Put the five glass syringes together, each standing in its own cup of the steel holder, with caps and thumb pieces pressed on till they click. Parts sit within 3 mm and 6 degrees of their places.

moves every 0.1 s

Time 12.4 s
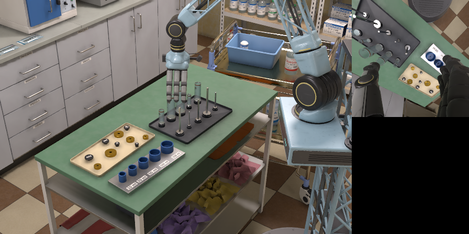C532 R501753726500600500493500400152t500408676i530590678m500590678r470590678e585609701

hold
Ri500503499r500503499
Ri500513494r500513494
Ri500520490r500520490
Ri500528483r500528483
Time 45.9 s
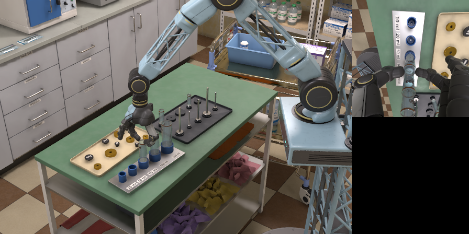C532 R464783666500600500424500565024t500474659i530595676m500521661r470595676e541628667

R500512500
R501507500
hold
R500501500
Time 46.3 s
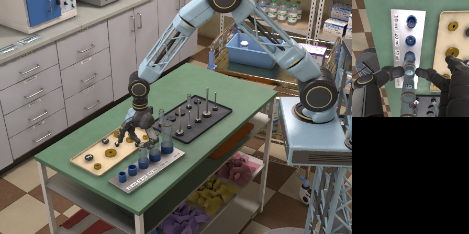C532 R464787666500600500424500565024t500474659i530595676m500521660r470595676e540630667

hold
Rt500508496m500487494
Rt500503499m500495498
Rt500499500m500500501
Rm500501500
Rt500499500m500502500
R500501500500500499500t500498500
Rt500496500m500504500
Rt500492500i500510495m500507500r500510495
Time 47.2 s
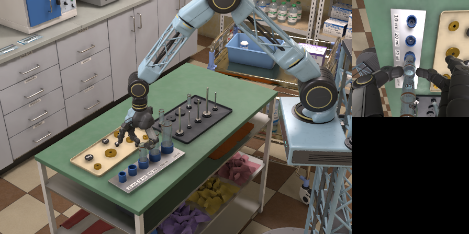C532 R464787666501600500424500565028t500472659i530595676m500523660r470595676e539630667

Rt500495500i500517491r500517491
Rt500498500i500517490r500517490
Rt500501500i500516489r500516489
Ri500513490r500513490
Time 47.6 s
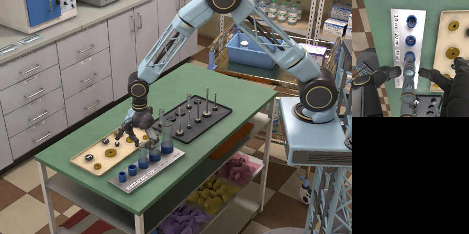C532 R464787666501600500424500565039t500467658i530612667m500529661r470612667e539630667

Ri500510492r500510492
Rt500501500i500506495r500506495
hold
Ri500502498r500502498
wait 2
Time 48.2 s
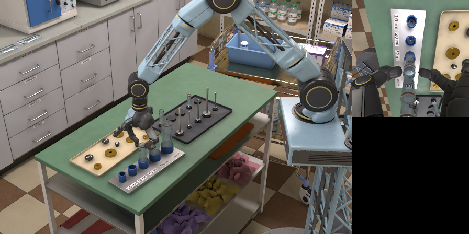C532 R464787666501600500424500565038t500469658i530624657m500529661r470624657e539630667

R500497500
R501484500
R501470503
R504465514
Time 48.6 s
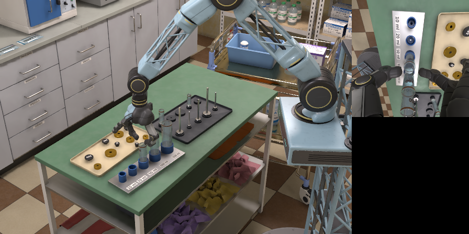C532 R464781666500600500424500565037t500469658i530624657m500529661r470624657e543627667

R506469528
R508483541
R510496548
R510503550e507501528
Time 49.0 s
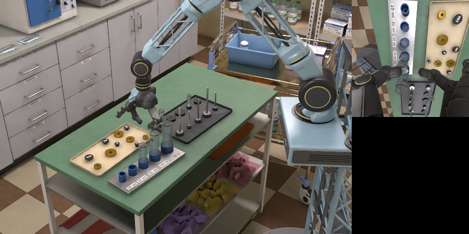C532 R467772679500600500424500565037t500469658i530625657m500529661r470625657e550622674

R510504550
R511503551
R511503550
R511503550
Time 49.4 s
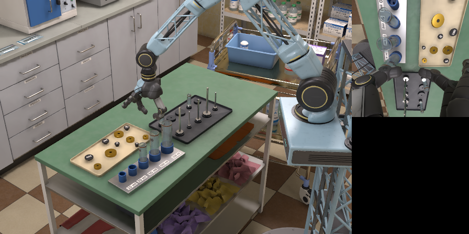C532 R472774704501600500424501565037t500469658i530625657m500529661r470625657e552623686

R511503550
R511503550
R511504550
R510504550
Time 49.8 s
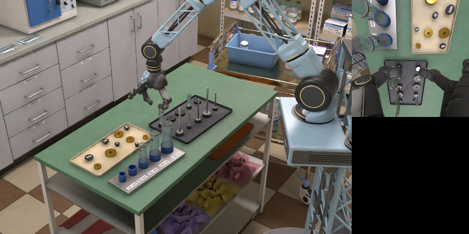C532 R477776725501600500424501565037t500469658i530625657m500529661r470625657e554626696

R510505549
R510515544
R508525537500500501500
R504530523e494518522
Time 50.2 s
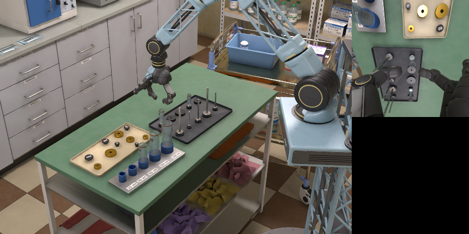C532 R481782745500600499424501565038t500469658i530625657m500529661r470625657e554631707

R502527511e492515514
R501516503e494508505
Re498502500
hold
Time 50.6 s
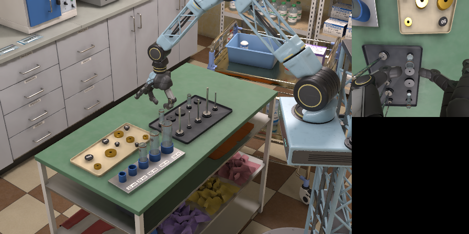C532 R482789747500600499424500565037t500469658i530625657m500529661r470625657e552636711

hold
R499507499
R500514499
R500517500
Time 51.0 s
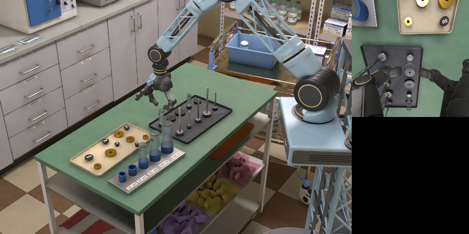C532 R482792747500600500424500565037t500469658i530625657m500529661r470625657e551637712

R500514500
hold
R500502500
hold
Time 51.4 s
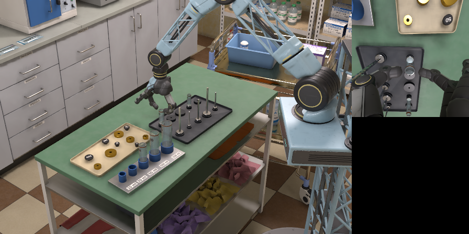C532 R481796747500600500424500565037t500469658i530625657m500529661r470625657e549639713

hold
R501500500t500504500m500496500
R501500501t500505500m500494500
hold
Rt500504500m500494500
